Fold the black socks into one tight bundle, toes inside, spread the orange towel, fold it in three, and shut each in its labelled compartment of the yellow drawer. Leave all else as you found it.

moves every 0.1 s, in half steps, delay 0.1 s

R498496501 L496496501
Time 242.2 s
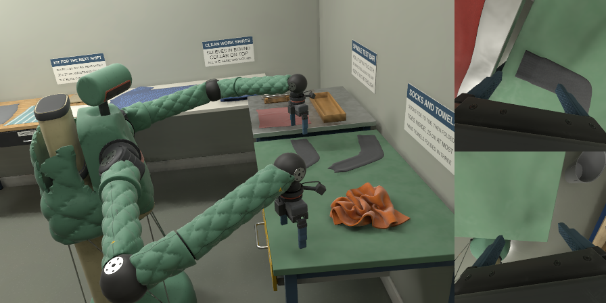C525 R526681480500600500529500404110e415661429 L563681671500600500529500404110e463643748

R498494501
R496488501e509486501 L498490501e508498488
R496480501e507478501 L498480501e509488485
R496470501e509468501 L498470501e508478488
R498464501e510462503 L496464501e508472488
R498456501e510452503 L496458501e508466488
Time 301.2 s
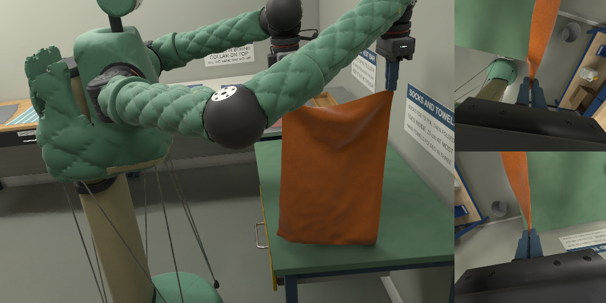C525 R593581487500600500500500600003e491561420 L528582487500600500500500400006e534546612

R501530578 L497570574
R500556596e543522536 L498584588e523558575
R498574600e542528538 L498590592e521560581
R496588604500500500500e544538540 L496592592e517562583
R496592602e548544546 L494594590e513564581
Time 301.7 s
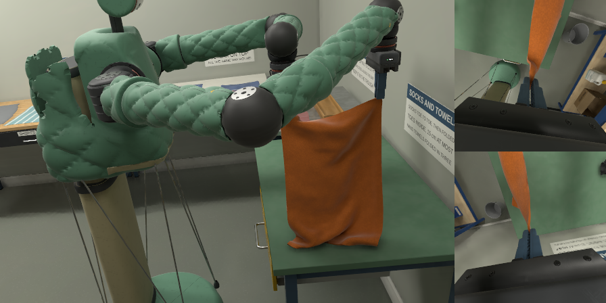C525 R593593506500600500500500600003e499564427 L529601505501600500500500400005e539557631

R496594604e550546550 L496592592e508564586
R498598604e552550556 L498592596e504564590
R498598606e552550558 L498592598e500564592
R498600606e532530539 L498594598e494562592
R498598604e551554570 L498594596e490562588
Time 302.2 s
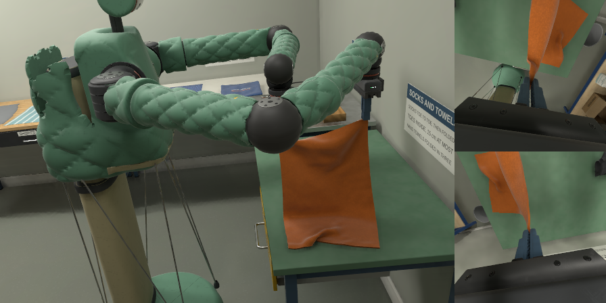C525 R593621535500600500500500600003e510575439 L528628532500600500500500400005e541571655

R500594604e551566576 L498590594e486558590
R498604606e549572582 L498592596e482560593
R498600602e545558580 L498592598e476554593
R498598604e542558586 L498592598e472552593
R498598602e538560590 L496592596e468556589
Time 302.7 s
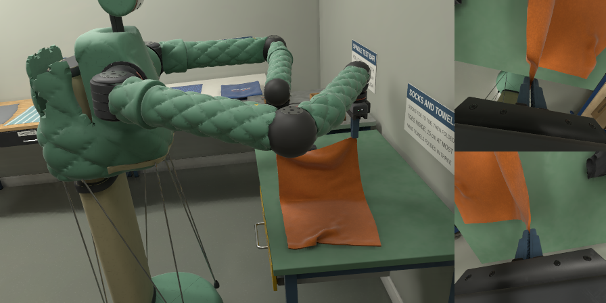C525 R593648562499600500500500600003e521587456 L529653556500600500500500400005e537585679

R498600604e536562596 L498594596e464552591
R498600604e532562599 L498592596e462546587
R498598602e528562601 L498590596e458542584
R498598600e524562603 L498588594
R498588592 L496582586
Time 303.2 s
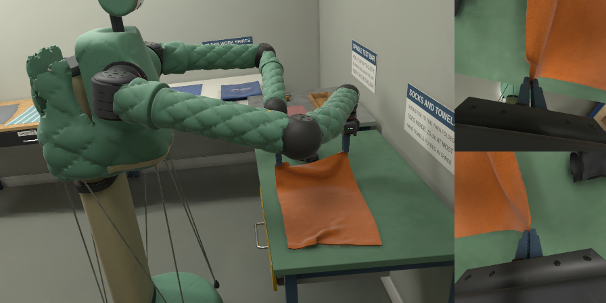C525 R593672586499600500500500600003e529601478 L529675578500600500500500400005e527596702

R497580582 L499572576
R499562566 L499556562
R498554552 L500544550
R498538540 L498532540
R497530530500500500515 L499522530500500500513
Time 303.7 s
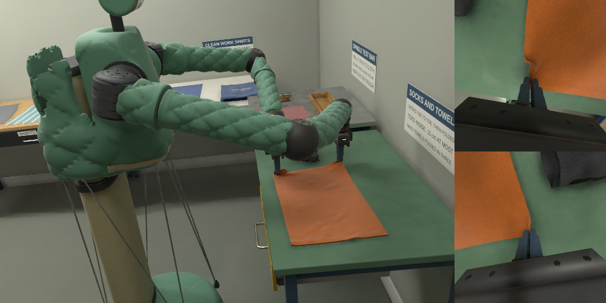C525 R593693607499600500500500600003e532612497 L529694598500600500500500400005e517603717

R499516522 L497512522
R499502514500500498528 L497502514500500500525e496496508
R498494512 L498496512
R497490514502500500508 L498492512502500500509
R497480516 L497480516
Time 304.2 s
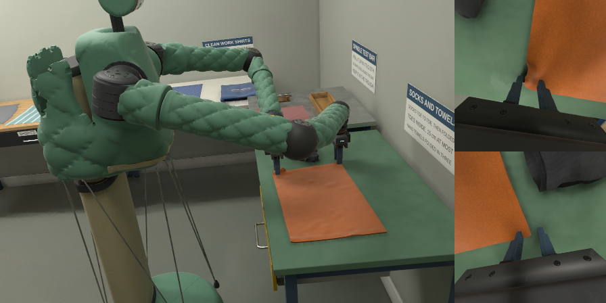C525 R593696612500600500500500600038e533615503 L528696604500600499500499400038e513603722

R498466512500500500507e507486522 L499466512500500500507
R498444492e508472500 L498444494
R499428466 L497430468
R499442426 L497442430
R498460396 L498462400e555498416
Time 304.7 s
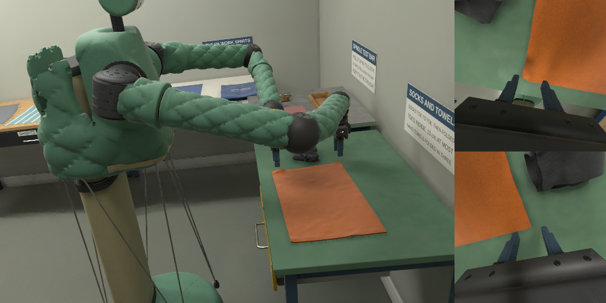C525 R593684610500600500500500600046e534610501 L528685602500600499500499400046e514598724

R499482372 L495482382e560510394
R499492368 L497492380e554518390
R498498364 L495498378e551522382
R498496366 L495496376e545524378
R497494368 L495494378e539518380
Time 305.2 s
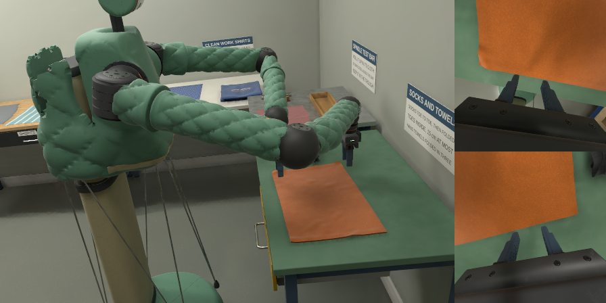C525 R594681581500600500500500600046e527606474 L528682575499600500500500400046e528600697

R498494366 L495496378
R498498362e455494418 L495496374
R498498368e455488424 L495496378
R500496366 L495496378
R497494370 L497496380e507518378
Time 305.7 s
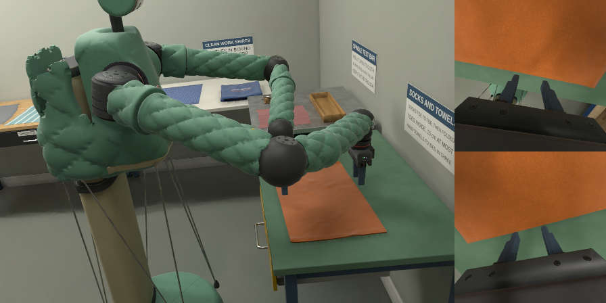C525 R594681546500600500500500600046e515602449 L528681542499600500500500400046e536604666

R497496370 L497496382e503512380
R497498370 L497498382e497512380
R499508380 L495508390e491518388
R498516394 L496516398e484524393
R498528406 L498528408e480530401
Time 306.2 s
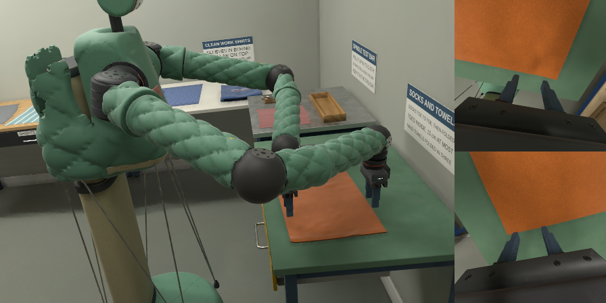C525 R594682509500600500500500600046e500599431 L527682508499600500500500400046e537606635

R497532418 L499534420e478530409
R498528440 L498530442e481524431
R498518458 L498518460
R497508482 L499508482
L498500496
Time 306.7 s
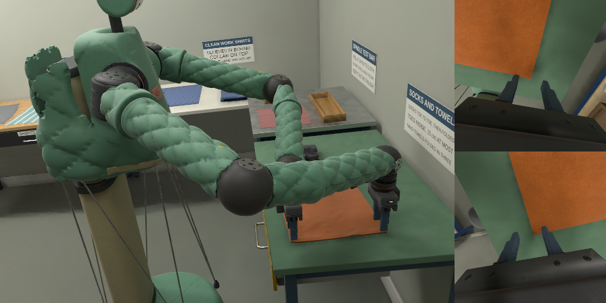C525 R594690491499600500500500600046e492600424 L527690491499600500500500400046e533611617

R498496502
hold
hold
hold
R500498502 L500498502
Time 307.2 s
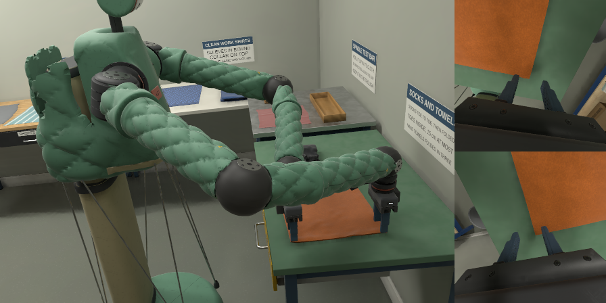C525 R594690491500600500500500600046e492601423 L527690491500600500500500400046e533612616

R502498502 L502498502
hold
R500496502
hold
hold
R504514512500498500500 L504516506
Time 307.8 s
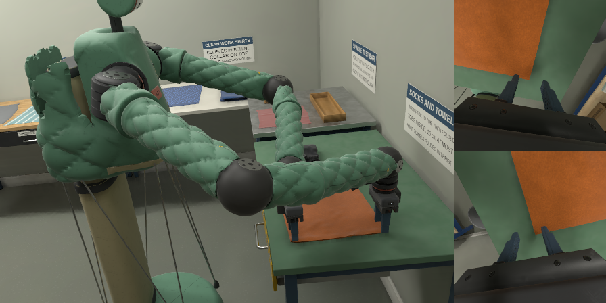C525 R594690491500600500500500600046e492601424 L528690491500600500500500400046e533612616

R509532520 L507536512500498500500
R509538520500496500500 L507540512
R505530512500498498491 L506530510500498498490
R500516508 L500516508500498498500
R496504508500500498478 L498504508500498500478
